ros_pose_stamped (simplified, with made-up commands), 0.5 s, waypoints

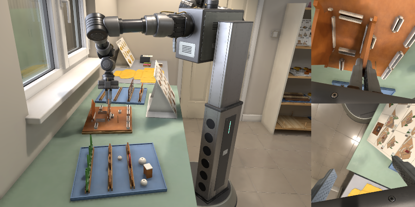R 372 -105 345, 0 0 -100, 0 100 0, 110. L 279 533 119, -28 18 -94, -55 -83 0, 5. Base. Camera -851 1136 636, 71 -59 -38, -63 -77 3
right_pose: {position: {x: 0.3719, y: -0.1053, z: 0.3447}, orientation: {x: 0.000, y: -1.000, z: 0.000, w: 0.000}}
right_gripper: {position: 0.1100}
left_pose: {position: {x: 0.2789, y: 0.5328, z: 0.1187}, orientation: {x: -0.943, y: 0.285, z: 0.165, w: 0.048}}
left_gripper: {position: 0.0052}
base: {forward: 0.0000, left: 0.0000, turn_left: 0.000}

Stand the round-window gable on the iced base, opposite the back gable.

right_pose: {position: {x: 0.3720, y: -0.1055, z: 0.3448}, orientation: {x: 0.000, y: -1.000, z: 0.000, w: 0.000}}
left_pose: {position: {x: 0.2781, y: 0.5329, z: 0.1149}, orientation: {x: -0.943, y: 0.285, z: 0.164, w: 0.048}}
left_gripper: {position: 0.0402}
